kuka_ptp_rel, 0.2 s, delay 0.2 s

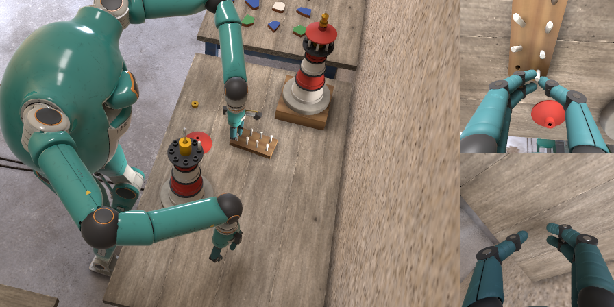R joints 87 67 -80 86 94 -78 -31, 530 -307 133, 0 0 -100, 37 93 0, 30, tips 0 -24 145, 12 23 146, -12 23 147. L joints 92 52 -94 102 -98 68 -19, 460 158 54, 4 5 -100, 0 -100 -5, 1, tips 0 10 146, 12 -9 147, -12 -8 147. Torso joints 467. Base. Camera 633 -941 1504, -10 57 -82, 97 23 4

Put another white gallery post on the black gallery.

R: GRIP(29.3)
L: PTP_REL {A1 1.15, A2 1.07, A3 0.73, A4 1.32, A5 1.12, A6 1.20, A7 0.06}
L: GRIP(0.0)
L: SET_thumb({thumb_x 0.0, thumb_y -1.0, thumb_z -0.1})
L: SET_middle({middle_x 0.0, middle_y 1.1, middle_z 0.8})
